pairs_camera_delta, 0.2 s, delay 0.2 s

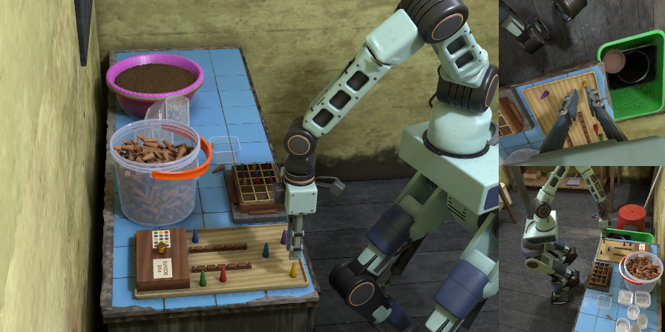R 97 176 1620, -3 84 55, 14 55 -83, 20. Base. Camera 1109, 3 -84 -54

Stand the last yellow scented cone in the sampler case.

position x=+1 y=+9 z=-2 rotation rx=-0.2 ry=+0.0 rz=-0.1 | base forward=+0 left=+0 turn_left=+0.0
